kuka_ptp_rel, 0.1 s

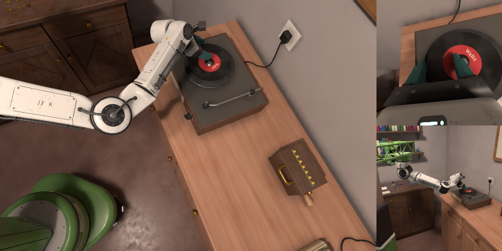R joints 78 65 -77 77 -151 60 48, 887 -450 124, 52 -52 -67, -71 -71 0, 67. Torso joints 504. Camera 291 -561 846, 34 6 -94, 37 -93 7

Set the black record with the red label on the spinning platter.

PTP_REL {A1 0.02, A2 -0.08, A3 -0.05, A4 -0.02, A5 -0.08, A6 -0.07, A7 0.03}
GRIP(61.9)
